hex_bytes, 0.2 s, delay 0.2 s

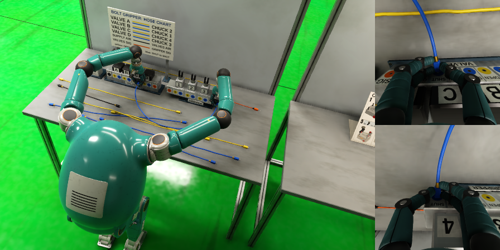R 283 1228 1346, 2 100 8, -98 0 22, 6, tips 0 -12 145, 12 11 146, -12 12 147. L -210 1228 1497, 1 100 4, -92 -1 38, 7, tips 0 11 144, 12 -14 146, -12 -12 146. Base. Camera 1293, 6 73 69, 100 -8 0

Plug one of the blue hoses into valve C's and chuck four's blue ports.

80C8007FF8008117FFFFF80080080080080080080080080080F7FC7FB8038117F7FFF800800800800800800800800800800800800
